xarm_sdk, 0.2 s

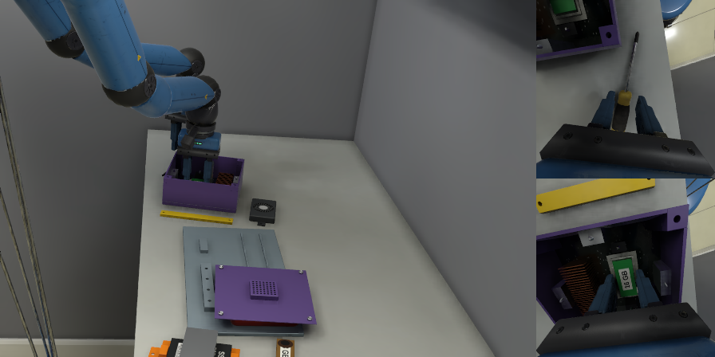R 523 21 32, 0 0 -100, -75 66 0, 37. L 591 186 49, 0 0 -100, -49 87 0, 38. Base. Camera -377 -1256 735, 61 69 -40, 78 -62 11
right.set_servo_cartesian([523.4, 21.3, 32.2, -179.9, 0.2, -131.4])
right.set_gripper_position(331)
left.set_servo_cartesian([591.3, 186.2, 49.5, 179.9, 0.2, -151.0])
left.set_gripper_position(341)
base.move(0.0, 0.0, 0.0)

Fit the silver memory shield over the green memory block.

right.set_servo_cartesian([521.4, 19.6, 44.8, -180.0, 0.1, -131.4])
right.set_gripper_position(395)
left.set_servo_cartesian([591.5, 186.3, 49.2, 179.9, 0.2, -151.0])
